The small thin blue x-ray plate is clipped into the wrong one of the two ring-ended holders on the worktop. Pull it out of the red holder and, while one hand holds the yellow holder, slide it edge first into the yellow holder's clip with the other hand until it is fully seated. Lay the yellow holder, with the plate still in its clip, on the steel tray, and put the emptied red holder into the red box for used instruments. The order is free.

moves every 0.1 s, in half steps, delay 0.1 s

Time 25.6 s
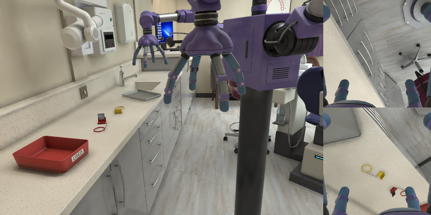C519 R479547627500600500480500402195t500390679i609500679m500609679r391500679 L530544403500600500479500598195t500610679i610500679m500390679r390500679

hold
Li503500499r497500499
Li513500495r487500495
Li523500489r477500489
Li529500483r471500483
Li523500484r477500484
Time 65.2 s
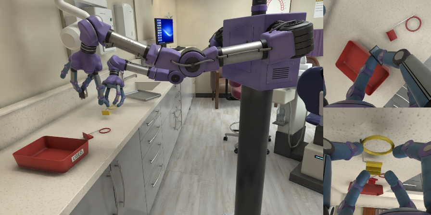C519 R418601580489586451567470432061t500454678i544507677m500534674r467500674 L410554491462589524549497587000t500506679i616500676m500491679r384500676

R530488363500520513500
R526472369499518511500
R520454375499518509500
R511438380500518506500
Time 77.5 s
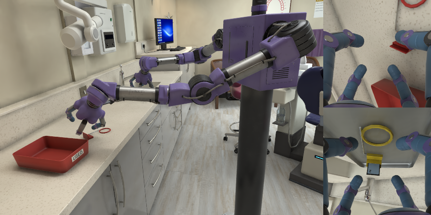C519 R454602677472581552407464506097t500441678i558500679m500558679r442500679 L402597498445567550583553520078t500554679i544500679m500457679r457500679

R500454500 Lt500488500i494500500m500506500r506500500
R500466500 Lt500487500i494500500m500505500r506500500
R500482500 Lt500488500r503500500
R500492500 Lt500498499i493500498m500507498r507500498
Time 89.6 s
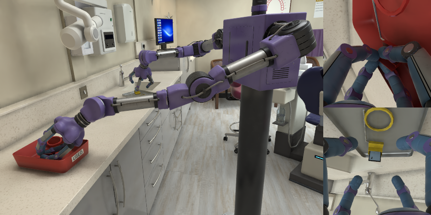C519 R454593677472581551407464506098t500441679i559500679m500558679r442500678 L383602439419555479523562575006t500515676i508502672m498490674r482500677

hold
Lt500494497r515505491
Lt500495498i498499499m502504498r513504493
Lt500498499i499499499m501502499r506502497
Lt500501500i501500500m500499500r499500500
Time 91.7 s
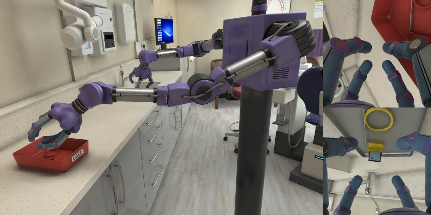C519 R454593677472581551407464506098t500441679i559500679m500558679r442500678 L383586439419555479523563574035t500528679i528500679m500472679r472500679

L515432508t500505500i505500500m500495500r495500500
L527432510
L540440512
L548448511
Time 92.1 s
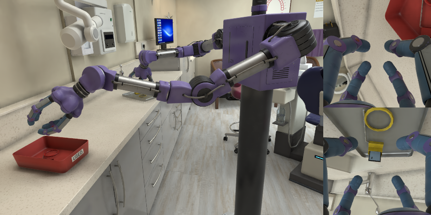C519 R454593677472581551407464506098t500441679i559500679m500558679r442500678 L387572440419555479523563574044t500532679i532500679m500468679r468500679

L540464508
L527476506
L513490502
L504498501
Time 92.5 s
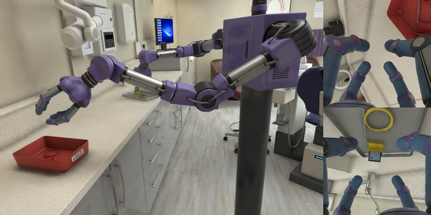C519 R454593677472581551407464506098t500441679i559500679m500558679r442500678 L395564442419555479523563574045t500533679i532500679m500468679r467500679

hold
hold
hold
hold
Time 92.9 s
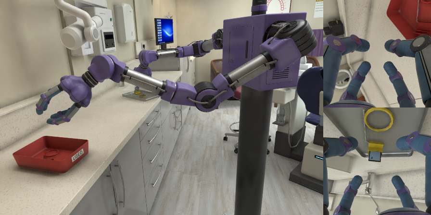C519 R454593677472581551407464506098t500441679i559500679m500558679r442500678 L395564442419555479523563574045t500533679i532500679m500468679r467500679

hold
hold
hold
hold
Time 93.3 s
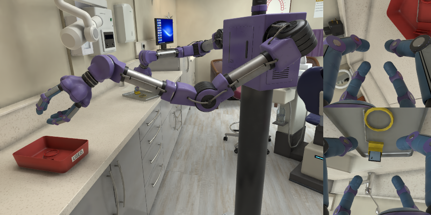C519 R454593677472581551407464506098t500441679i559500679m500558679r442500678 L395564442419555479523563574045t500533679i532500679m500468679r467500679

done
